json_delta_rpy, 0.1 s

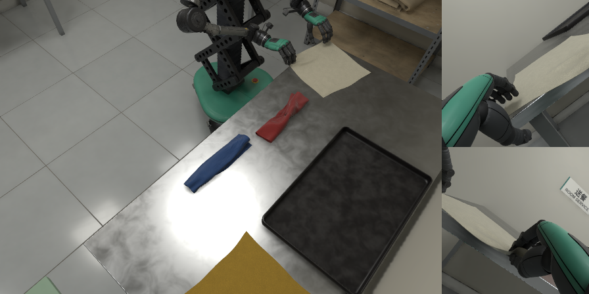R 444 -116 7, 71 6 -70, 69 7 72, 0, tips 15 48 121, 20 58 126, 4 55 125, -13 51 122, -28 52 109. L 458 87 6, 55 -13 -82, -81 15 -56, 63, tips 15 -6 125, 21 -84 125, 4 -84 125, -13 -85 122, -28 -86 109. Base. Camera 1024 -1214 1042, -39 42 -82, 73 68 0

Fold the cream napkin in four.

{"left": {"position": {"x": 0.9, "y": -0.1, "z": -2.9}, "rotation": {"roll": 0.0, "pitch": 0.6, "yaw": 0.0}, "grip": 0.64, "thumb": {"thumb_x": 0.0, "thumb_y": 1.1, "thumb_z": 0.8}}}
